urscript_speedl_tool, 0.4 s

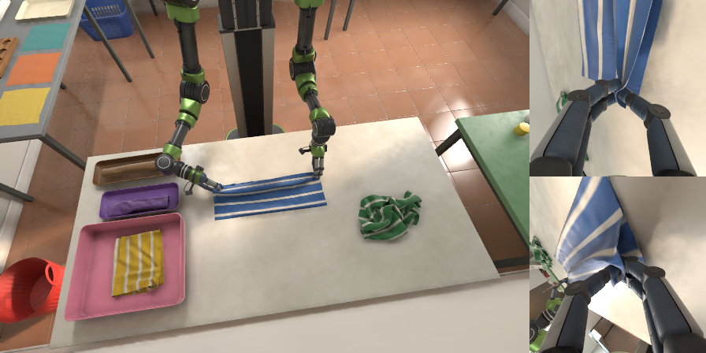R -225 1020 443, 62 77 -13, -72 63 30, 0, tips 0 -5 145, 12 2 148, -12 2 147. L 221 1022 516, 4 75 -66, -12 66 74, 0, tips 0 6 146, 12 -3 147, -12 -5 148. Base. Camera 1057, -1 90 44, 100 1 0

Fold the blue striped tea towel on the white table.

speedl(in_tool([0.024, -0.069, -0.050, 0.12, 0.02, 0.22]), a=5) # right
rq_move(255) # right
set_thumb([0.000, 0.000, 0.000]) # right
set_index([0.000, 0.000, 0.000]) # right
set_middle([0.000, 0.000, 0.000]) # right
speedl(in_tool([0.001, -0.087, -0.033, 0.09, 0.00, -0.02]), a=5) # left
rq_move(255) # left
set_thumb([0.000, 0.000, 0.000]) # left
set_index([0.000, 0.000, 0.000]) # left
set_middle([0.000, 0.000, 0.000]) # left
set_base([0.000, 0.000, 0.000])
